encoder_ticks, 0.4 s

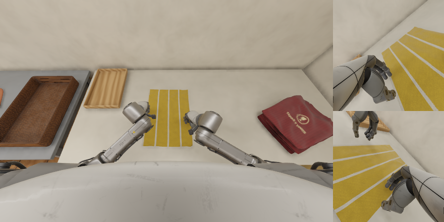R joints 3 35 -51 130 4 -79 40, 401 -139 67, -10 -4 -99, 92 37 -11, 39, tips 14 24 134, 25 78 136, 7 79 135, -11 79 131. L joints 4 19 -43 119 -8 -85 45, 472 127 70, -5 1 -100, -100 3 5, 40, tips 14 -23 134, 25 -79 135, 6 -79 135, -11 -79 131. Torso joints 859. Base. Head 0 60. Camera 119 -1 740, 49 0 -87, 0 -100 0
2079,2442,1468,3528,2096,1154,2498,39,14,24,134,25,78,136,7,79,135,-11,79,131,2088,2263,1563,3406,1955,1086,2565,40,14,-23,134,25,-79,135,6,-79,135,-11,-79,131,859,0,0,2048,2049,2734

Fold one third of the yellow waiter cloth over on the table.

2064,2385,1486,3479,2009,1148,2565,40,14,22,134,25,78,135,7,79,135,-11,79,131,2060,2268,1556,3406,1927,1119,2577,40,14,-22,134,25,-80,135,6,-79,135,-11,-79,131,859,0,0,2048,2048,2734
